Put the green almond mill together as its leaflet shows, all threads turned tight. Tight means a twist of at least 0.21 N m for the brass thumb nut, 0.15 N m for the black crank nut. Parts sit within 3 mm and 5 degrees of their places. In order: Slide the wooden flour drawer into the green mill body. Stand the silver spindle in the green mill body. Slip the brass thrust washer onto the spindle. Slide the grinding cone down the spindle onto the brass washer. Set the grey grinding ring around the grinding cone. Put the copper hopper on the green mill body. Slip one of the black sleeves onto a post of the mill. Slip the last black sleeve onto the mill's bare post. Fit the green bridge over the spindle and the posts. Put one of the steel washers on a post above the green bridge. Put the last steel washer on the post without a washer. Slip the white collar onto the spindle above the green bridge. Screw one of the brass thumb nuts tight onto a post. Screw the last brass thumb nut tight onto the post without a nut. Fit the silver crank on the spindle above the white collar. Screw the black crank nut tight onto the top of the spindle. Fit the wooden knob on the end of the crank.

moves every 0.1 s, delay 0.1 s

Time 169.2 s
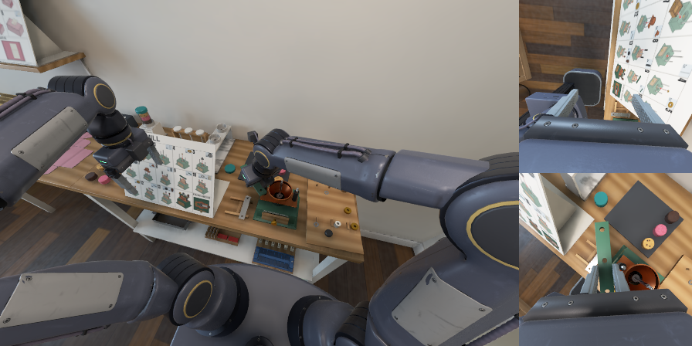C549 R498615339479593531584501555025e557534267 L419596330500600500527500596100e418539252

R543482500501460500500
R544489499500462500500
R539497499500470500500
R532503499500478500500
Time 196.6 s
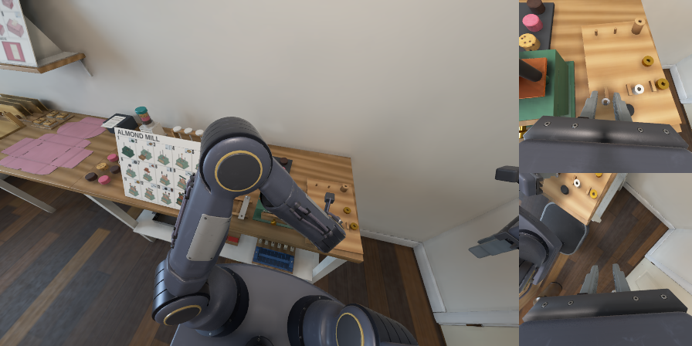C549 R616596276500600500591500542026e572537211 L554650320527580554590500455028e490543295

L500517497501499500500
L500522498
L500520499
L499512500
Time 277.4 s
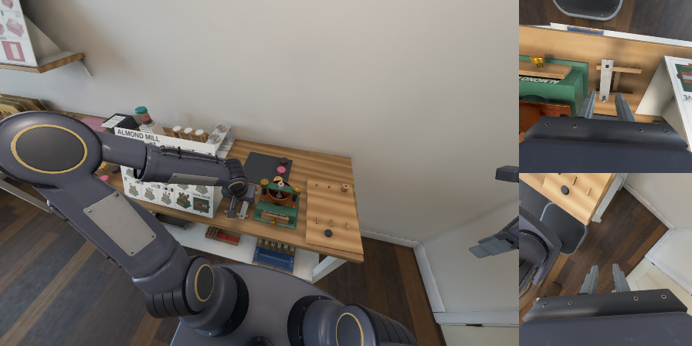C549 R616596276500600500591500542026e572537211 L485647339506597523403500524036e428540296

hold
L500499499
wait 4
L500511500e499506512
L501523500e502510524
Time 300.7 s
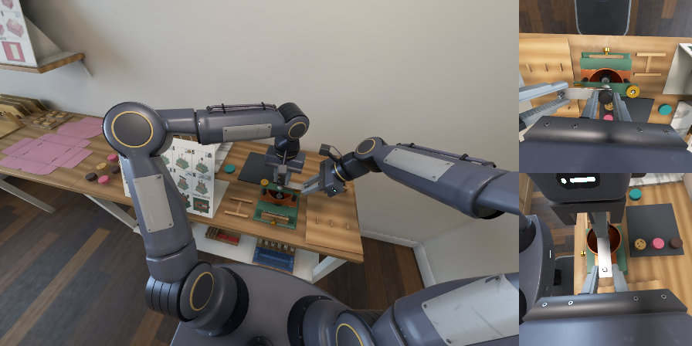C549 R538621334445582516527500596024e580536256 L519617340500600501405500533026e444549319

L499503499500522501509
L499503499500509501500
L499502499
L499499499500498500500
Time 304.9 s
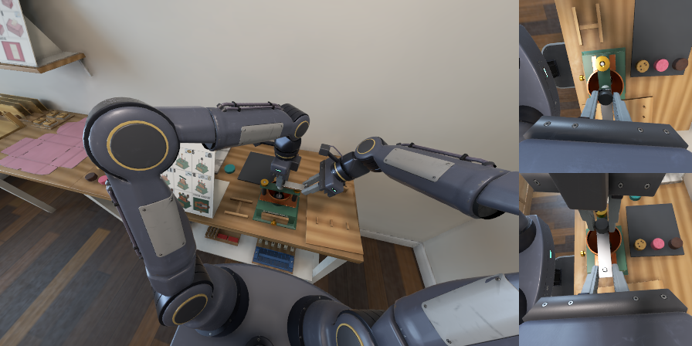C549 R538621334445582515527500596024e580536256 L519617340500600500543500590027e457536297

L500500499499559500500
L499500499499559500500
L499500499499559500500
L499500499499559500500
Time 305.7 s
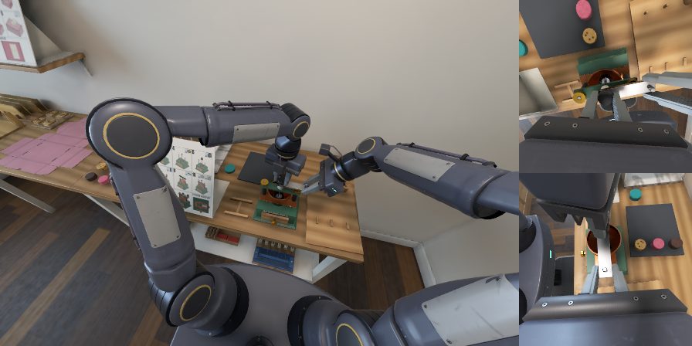C550 R538621334445582515527500596024e580536256 L519617340500600500577500436027e452539305

L499500498500560500500
L499500498500559500500
L499500499499561500500
L499500499499560500500
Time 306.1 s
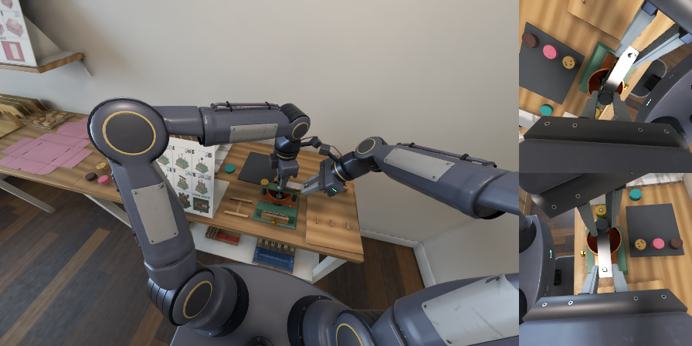C549 R538621334445582515527500596024e580536256 L519617340500600501503501400027e449541308

L499500499499560500500
L499500498500560500500
L499500499500560500500
L499501499500560500500e494511515
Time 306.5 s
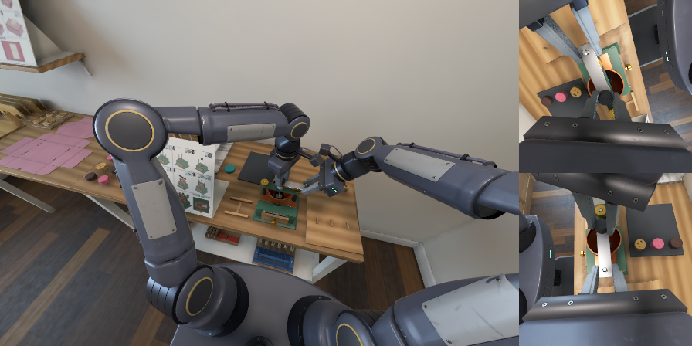C550 R538621334445582516527500596024e580536256 L519617339500600500426500433027e447544312

L499501499499560500500
L499501499499559500500
L499501499500557500500
L499501499500549500500
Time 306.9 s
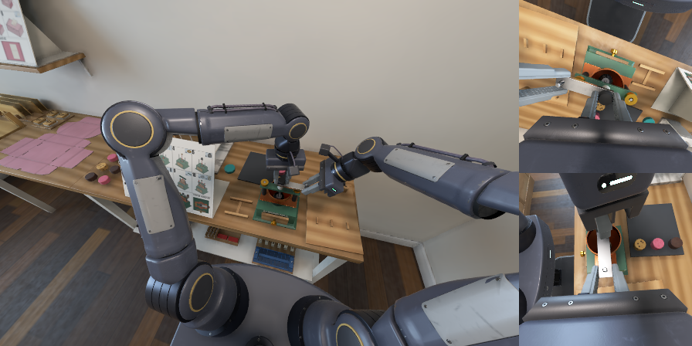C549 R538621334445582516527500596024e580536256 L519617339500600500401500514027e445548318

L499501499500539500510
L499501499500522500508
L499501499500508500500
hold
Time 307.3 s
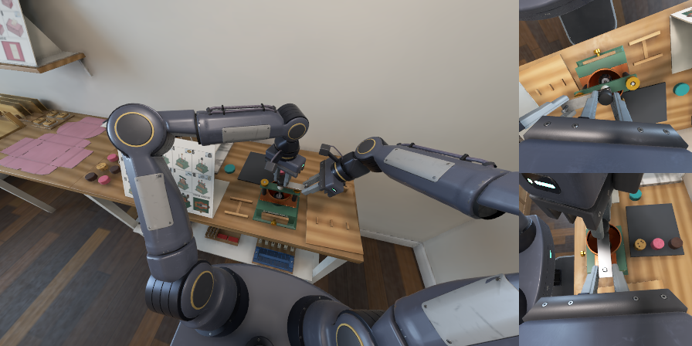C549 R538621334445582515527500596024e580536256 L519617339500600500423500564034e443551321

L500499499500497500500
L500499499500485500500
L500499499500471500500
L500499499500456501500
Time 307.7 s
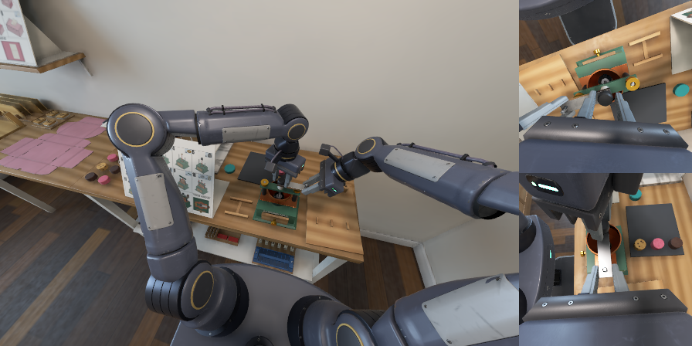C550 R538621334445582515527500596024e580536256 L519618339500600500419500559035e443551320

L500499499501447501500
L500499499501442500500e505491490
L500499499501441500500
L500499499500440500500
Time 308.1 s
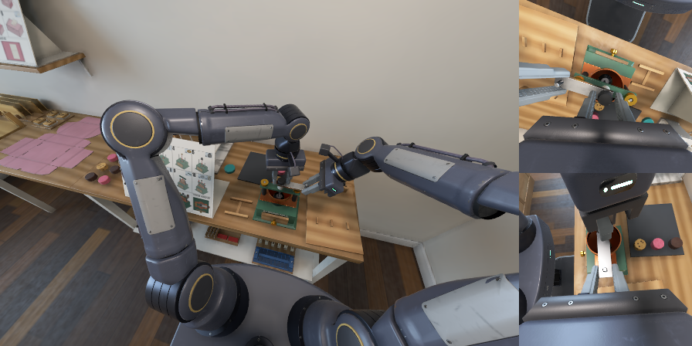C549 R538621334445582516527500596024e580536256 L519618339500600501400500491035e445547316

L500499499500440500500
L500499499501441500500
L499499499501440501500
L499499499500441501500
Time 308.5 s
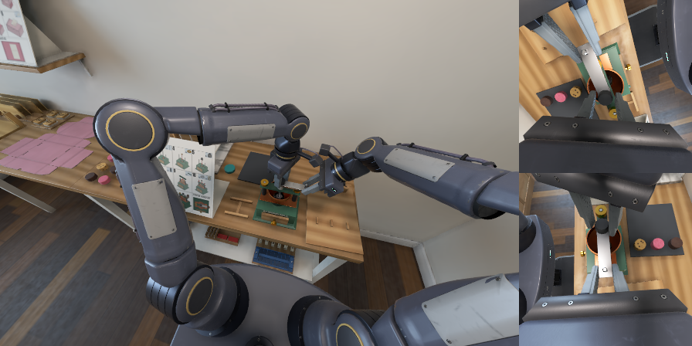C550 R538621334445582516527500596024e580536256 L519618339500600500433500425035e448543311

L500499500500441500500
L500500500501439500500
L499499499501441500500
L499499499500442500500
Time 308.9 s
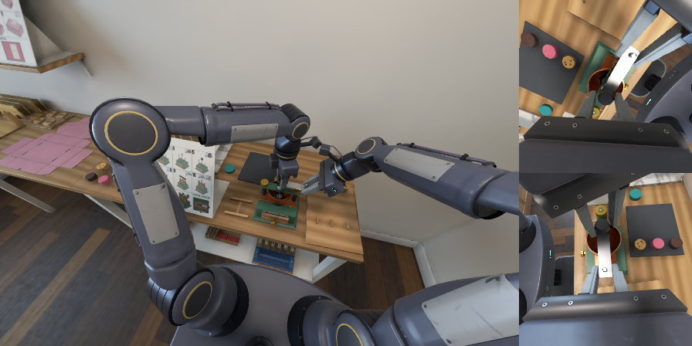C550 R538621334445582516527500596024e580536256 L519618340500600500514500401035e451540307

L500499499500441500500e505497495
L500500499500441500500
L499500499500440500500
L499499499501440500500
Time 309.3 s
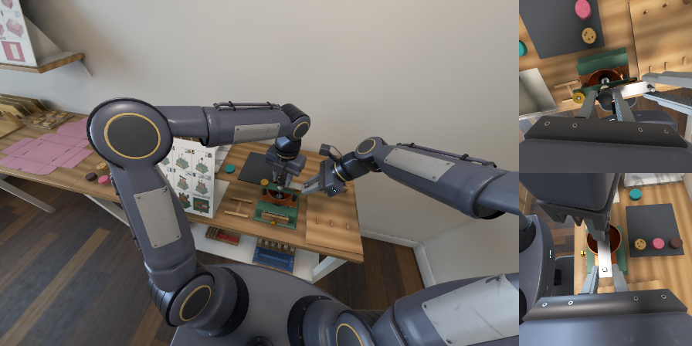C550 R538621334445582516527500596024e580536256 L519618340500600500589500454035e453539304

L499499499501440500500
L499499499500441500500
L499499499500440500500
L500499499500440500500
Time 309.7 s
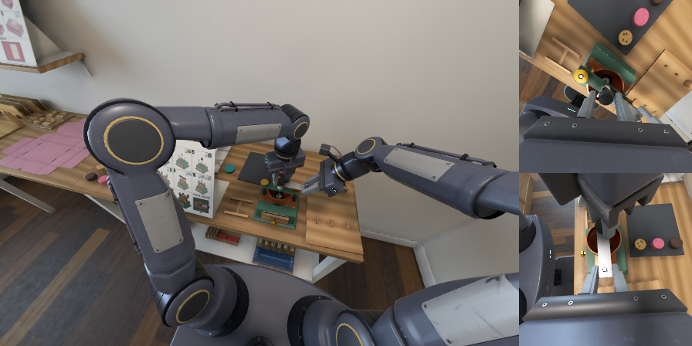C549 R538621334445582516527500596024e580536256 L519618340500600500593500537035e455537300

L500500499500442500500
L499500499500451500500
L499499499501462501465
L499499499501477500500
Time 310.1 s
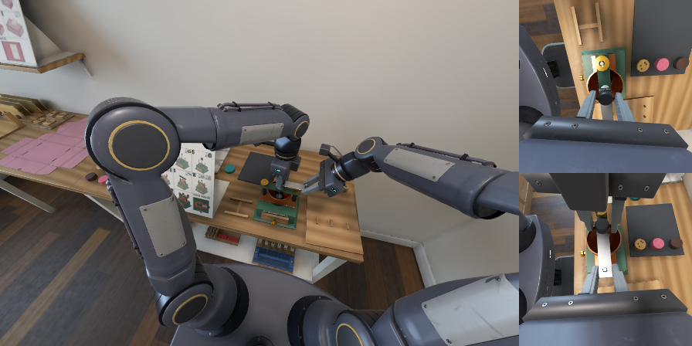C549 R538621334445582516527500596024e580536256 L519618340500600500538500593035e458535296

hold
L499499499500499500500
hold
hold
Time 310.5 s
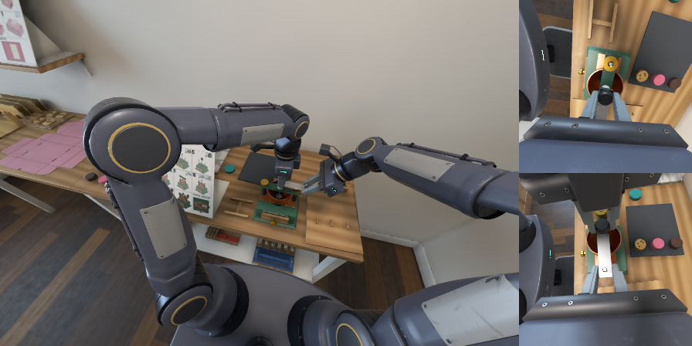C549 R538621334445582515527500596024e580536256 L519618340500600501518499598026e458535295

hold
hold
L500499499500514500500
L500499499500530500500
L499500499499545500500
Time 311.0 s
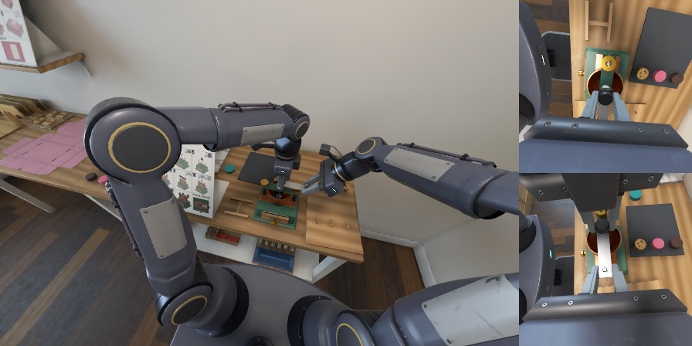C549 R538621334445582515527500596024e580536256 L519618340500600501531499595026e458535296

L499500499499554500500
L499500499499558500500
L499500499500560500500e492506512
L499500499500561500500
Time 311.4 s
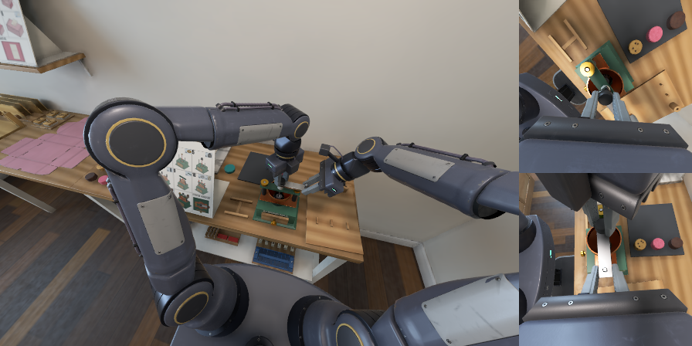C549 R538621334445582515527500596024e580536256 L519618340500600500588500547026e456536299

L499500499499559500500
L500500499500559500500
L500500499500559500500
L499500499500559500500
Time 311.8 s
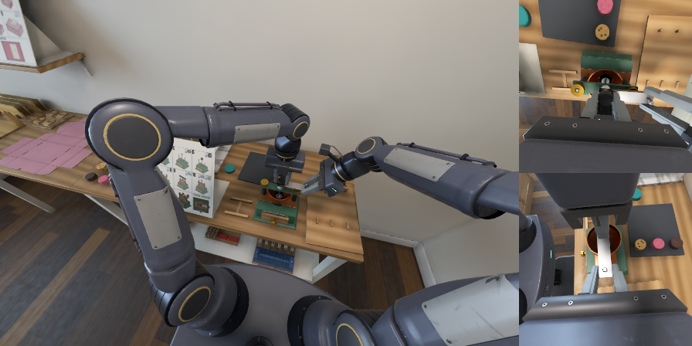C549 R538621334445582515526500596024e580536256 L519617340500600500593500464026e453538303

L499500499500560500500
L499500499500558500500
L499500499500559500500
L499500499500560500500
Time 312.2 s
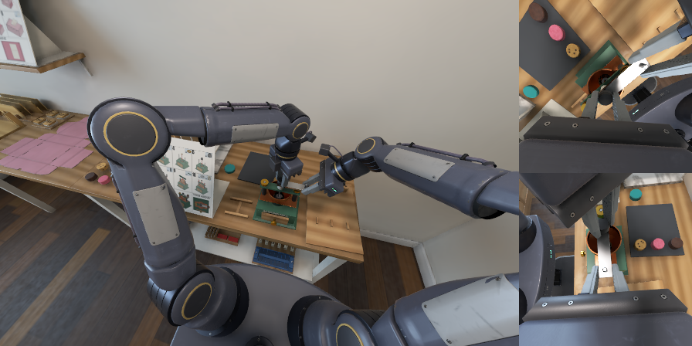C549 R538621334445582515526500596024e580536256 L519617340500600500533500406026e451540306

L499500499500559500500
L499500499500561500500
L499500499500560500500
L499500499500559500500e493510514
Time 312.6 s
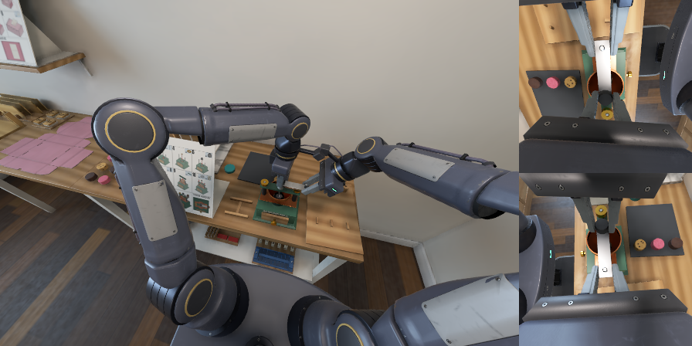C549 R538621334445582515527500596024e580536256 L519617339500600500451500413026e449542310

L499501499499560500500
L499501499499559499500
L499501499499560499500
L499501499500560500500
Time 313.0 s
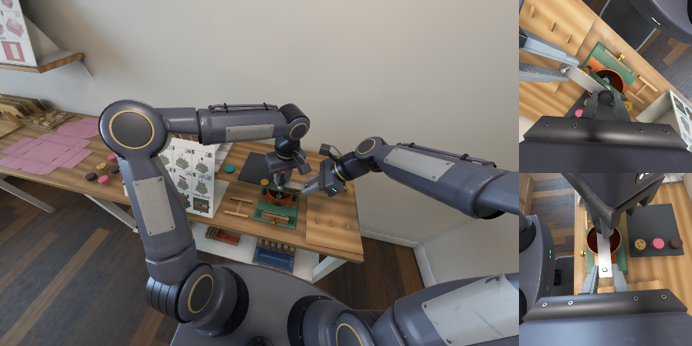C549 R538621334445582516527500596024e580536256 L519617339500600500402500481026e446546315

L499501499500558500500
L499501499500551500500
L499501499499539500510
L499501499499522500509
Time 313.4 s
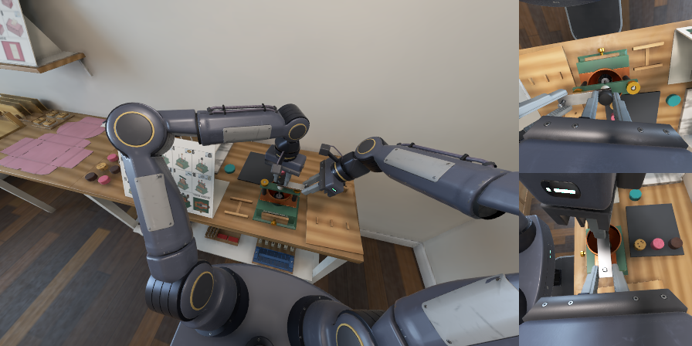C549 R538621334445582516527500596024e580536256 L519617340500600501416499554026e444550320

L500501499500508500500
hold
L500499499500498500500
L500499499500485500500
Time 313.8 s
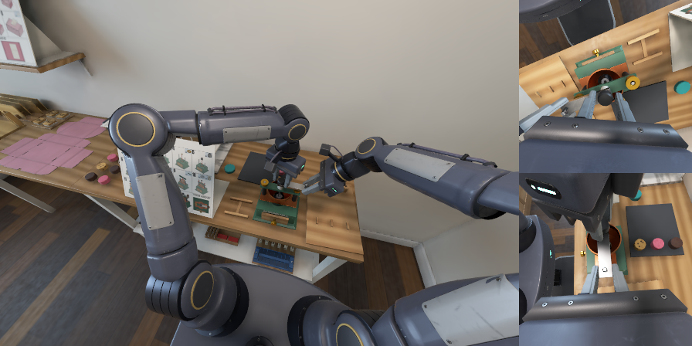C550 R538621334445582516527500596024e580536256 L519618340500600501424499565035e443552321

L500499499500471500500
L500499499501456500500
L500499499501446500500
L500499499501440500500e505491490
